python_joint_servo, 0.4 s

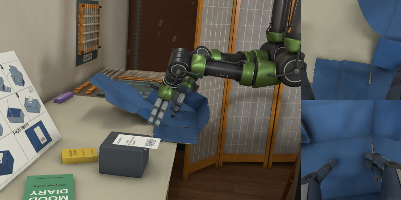R joints -23 -8 100 31 -63 98, 462 -32 822, 35 -5 -94, 0 -100 5, 64, tips 0 -42 145, 12 40 147, -12 39 147. L joints 0 -3 98 32 -76 84, 521 182 831, 33 16 -93, 8 -99 -13, 126, tips 0 106 124, 12 -103 129, -12 -103 129. Torso joints 692. Base. Camera 377 1386 1209, 13 -96 -24, -99 -14 6
right.servo_j([-0.399, -0.131, 1.744, 0.535, -1.107, 1.710])
right.gripper.move(0.064)
right.move_thumb(0.000, -0.042, 0.145)
right.move_index(0.012, 0.040, 0.147)
right.move_middle(-0.012, 0.039, 0.147)
left.servo_j([-0.008, -0.053, 1.703, 0.559, -1.319, 1.464])
left.gripper.move(0.126)
left.move_thumb(0.000, 0.106, 0.124)
left.move_index(0.012, -0.103, 0.129)
left.move_middle(-0.012, -0.103, 0.129)
torso.move(0.692)
base.move(0.000, 0.000, 0.000)

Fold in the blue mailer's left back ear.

right.servo_j([-0.402, -0.126, 1.702, 0.538, -1.083, 1.698])
right.gripper.move(0.075)
right.move_thumb(0.000, -0.052, 0.146)
right.move_middle(-0.012, 0.041, 0.148)
left.servo_j([-0.031, -0.017, 1.809, 0.372, -1.698, 1.680])
left.move_thumb(0.000, 0.104, 0.125)
left.move_index(0.012, -0.102, 0.129)
left.move_middle(-0.012, -0.102, 0.129)
torso.move(0.691)
